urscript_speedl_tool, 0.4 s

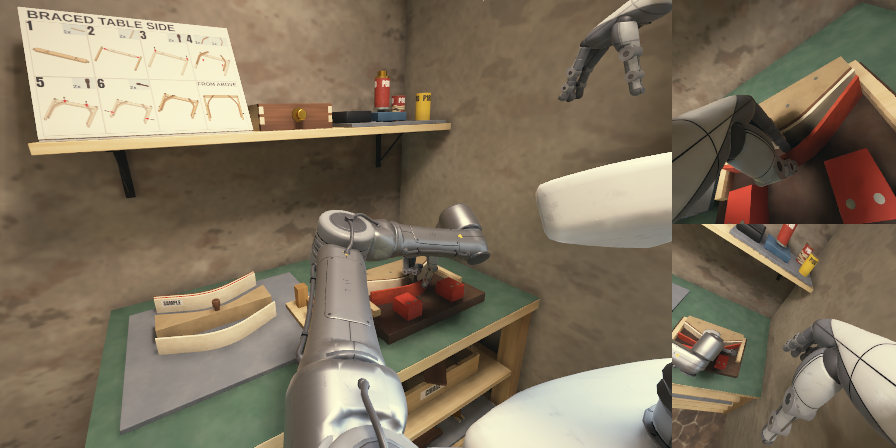R 478 -35 620, 0 100 0, -20 0 98, 104, tips 9 -10 133, 25 112 135, 7 113 135, -11 113 131. L 226 448 804, 0 100 0, 67 0 -74, 4, tips 16 -36 134, 17 -66 136, 7 -46 76, -11 -44 69. Base. Camera 525, -1 32 95, 100 3 0

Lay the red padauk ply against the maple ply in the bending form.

speedl(in_tool([0.001, -0.001, 0.000, 0.00, 0.00, 0.00]), a=5) # right
rq_move(0) # right
set_thumb([0.000, 0.000, 0.000]) # right
set_index([0.000, 0.000, 0.000]) # right
set_middle([0.000, 0.000, 0.000]) # right
set_ring([0.000, 0.000, 0.000]) # right
speedl(in_tool([-0.018, 0.060, -0.031, 0.01, -0.01, 0.40]), a=5) # left
rq_move(245) # left
set_thumb([0.000, 0.000, 0.000]) # left
set_index([0.000, 0.000, 0.000]) # left
set_middle([0.000, 0.001, 0.002]) # left
set_ring([0.000, 0.000, 0.000]) # left
set_base([0.000, 0.000, 0.000])
